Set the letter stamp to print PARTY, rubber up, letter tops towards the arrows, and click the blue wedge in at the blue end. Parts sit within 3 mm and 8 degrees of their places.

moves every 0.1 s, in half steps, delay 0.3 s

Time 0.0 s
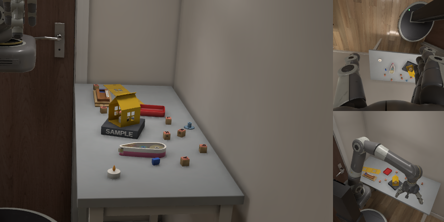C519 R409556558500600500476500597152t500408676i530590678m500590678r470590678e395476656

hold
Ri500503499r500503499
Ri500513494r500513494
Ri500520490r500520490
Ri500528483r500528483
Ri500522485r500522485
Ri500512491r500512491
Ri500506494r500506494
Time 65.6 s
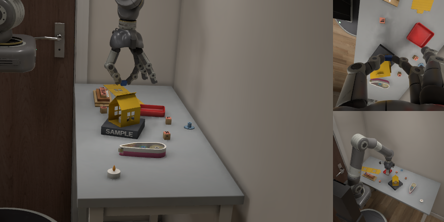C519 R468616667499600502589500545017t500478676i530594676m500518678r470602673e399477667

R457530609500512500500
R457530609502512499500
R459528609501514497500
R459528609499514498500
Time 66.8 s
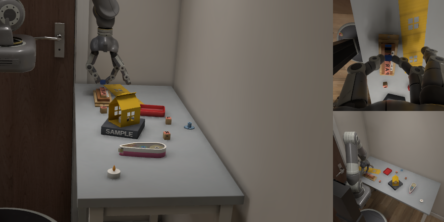C519 R442637734500600499598500518017t500478676i530594677m500518678r470600675e403484699

hold
R499500498
hold
hold
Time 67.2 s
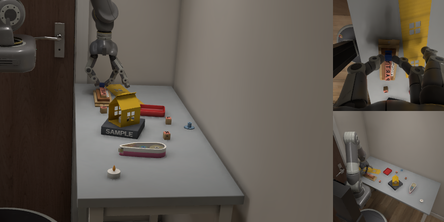C519 R442640736500600500598500518017t500478676i530594677m500518678r470600675e404486702

hold
R502502499
R502506499
R501510497
R501510497500498500500
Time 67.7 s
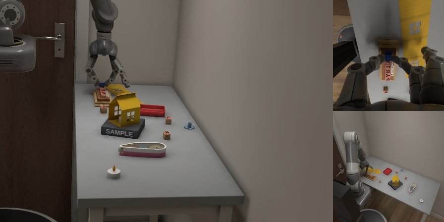C519 R442640736500600500598500518017t500478676i530594677m500518678r470600675e404486701

R501510497
R500510500
R500508500
R500506500
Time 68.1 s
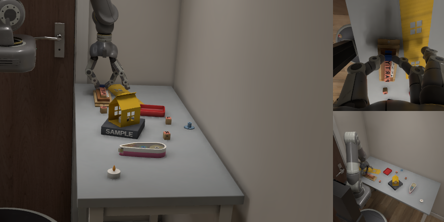C519 R442642735500600500598500518017t500478676i530594677m500518678r470600675e406487702

R499504498
hold
hold
Rt500507498m500490497r500499500
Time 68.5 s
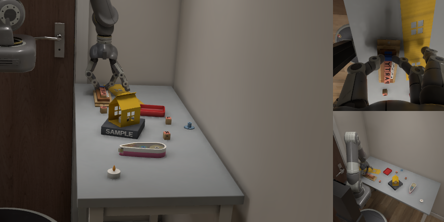C519 R442644735500600500598500519017t500478676i530594677m500518678r470600675e407488703

Rt500502499m500497499
Rt500499500m500501500r500501500
Rt500498500m500502500r500501500
Rt500497500m500504500
R500502500t500496500m500505500
Rt500494500i500515492m500508501r500512493
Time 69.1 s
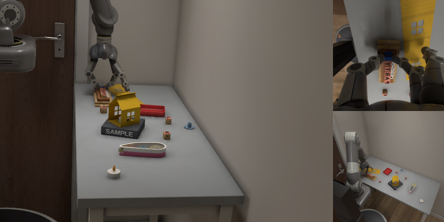C519 R442644735500600500598500519019t500476676i530594677m500519678r470600674e407488703

Rt500496500i500517491m500509501r500514491
Rt500498500i500520488m500509501r500512492
Ri500516489m500508501r500513490
R500500500i500513490r500514489
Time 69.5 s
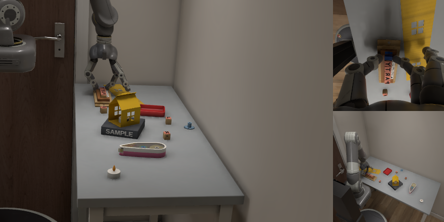C519 R442644735500600500598500519027t500472676i530601673m500522677r470606671e407488703

R500488500i500509493m500499501
R500476500m500497500r500505496
R497478499r500503497
R490486498i500501499m500498500
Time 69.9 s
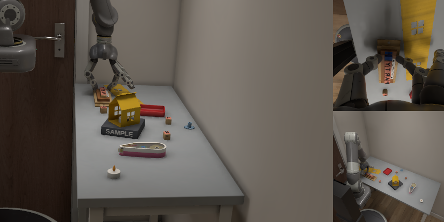C519 R442644735500600500598500519037t500471676i530621660m500530678r470620661e407488703

R479494496
R472496495m500499500r500504497
R476500495
R484504498r500502498
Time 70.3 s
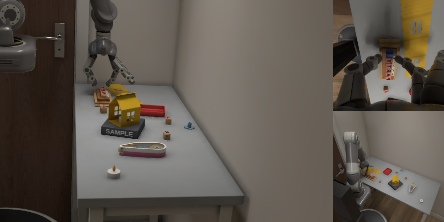C519 R440640735500600500598500518034t500471676i530624657m500527678r470622660e404485701

R492506501r500501499
R497510499
R499512498
R500510500
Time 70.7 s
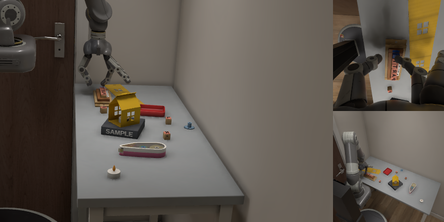C519 R436640734500600500598500519033t500471676i530625657m500527678r470625657e401484701

R499512498
R499514498
R497516499m500504502
R497518497m500505503
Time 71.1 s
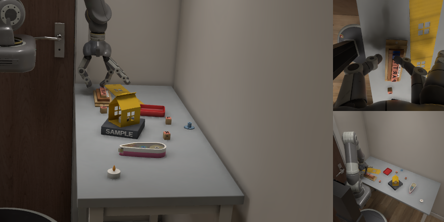C519 R436641734501600500598499518031t500471676i530625657m500524677r470625657e402485702

Rm500506504
R495516498
Rm500507505
Rm500508506
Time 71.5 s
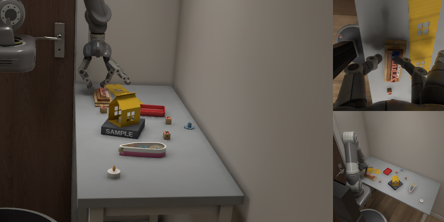C519 R436642734502600500598498518029t500471676i530625657m500523675r470625657e402485702

hold
Rm500509506
Rm500510505
R495516498m500511505
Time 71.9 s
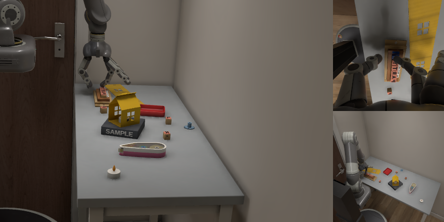C519 R436642734502600501598498518030t500471676i530625657m500523676r470625657e402485702

R495504498m500511505
R497486497m500511505
R499456498m500510504
R500426500t500498500m500503499
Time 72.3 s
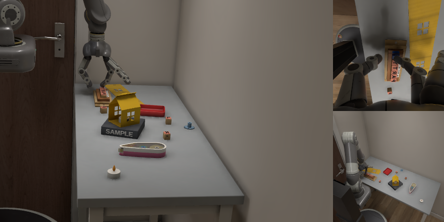C519 R436641734502600500598498518031t500471676i530625657m500525678r470625657e402485702

R496412495t500489500m500505497
R492416493t500482500m500511496
R492430493
R492444493
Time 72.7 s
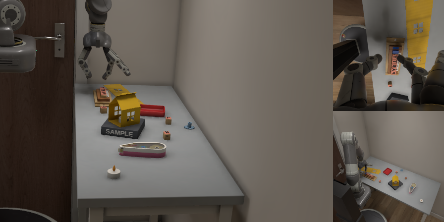C519 R435629734501600500598499518041t500470676i530625657m500534681r470625657e396480696

R493460494
R497476497
R499490498
R500498500
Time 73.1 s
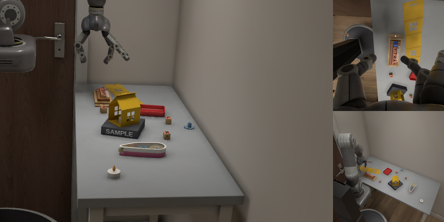C519 R434615732501600500598499518068t500454676i530625657m500545678r470625657e385474686

hold
hold
hold
hold
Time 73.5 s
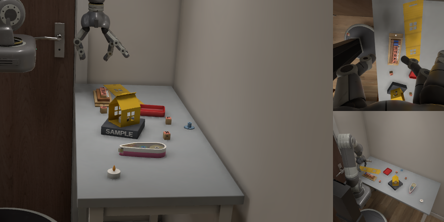C519 R433613732500600500598500519069t500453676i530625657m500546678r470625657e383473684

hold
hold
hold
hold
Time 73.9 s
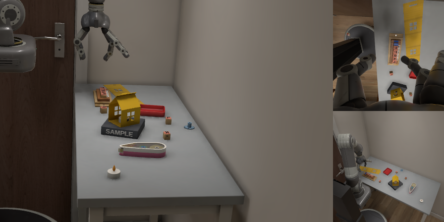C519 R433613732500600500598500519070t500453676i530625657m500546678r470625657e383473684

hold
hold
hold
hold
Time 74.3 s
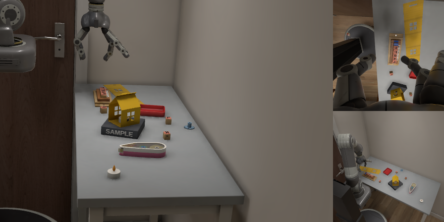C519 R433613732500600500598500519070t500453676i530625657m500546678r470625657e383473684

done
